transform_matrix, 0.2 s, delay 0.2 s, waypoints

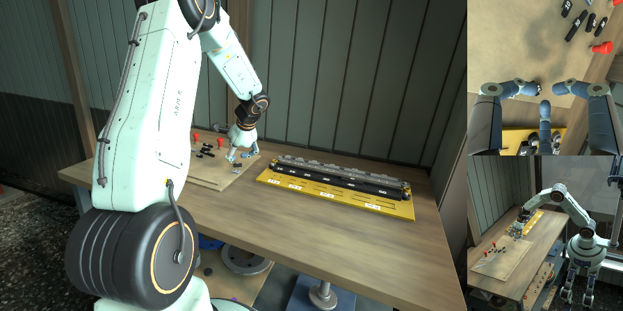R 121 -575 48, 36 -31 -88, -12 -95 28, 26, tips 0 -21 132, 18 10 133, -18 11 133. Base. Camera -267 171 414, 43 -81 -40, -88 -47 0
matrix: 0.925 -0.116 0.362 0.121 0.001 -0.952 -0.307 -0.575 0.380 0.284 -0.880 0.048; gripper: 0.026; thumb: 0.000 -0.021 0.132; index: 0.018 0.010 0.133; middle: -0.018 0.011 0.133
base: 0.000 0.000 0.000

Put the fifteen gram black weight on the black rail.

matrix: 0.848 0.393 0.354 0.122 0.444 -0.893 -0.073 -0.571 0.287 0.220 -0.932 0.044; gripper: 0.025; thumb: 0.000 -0.021 0.133
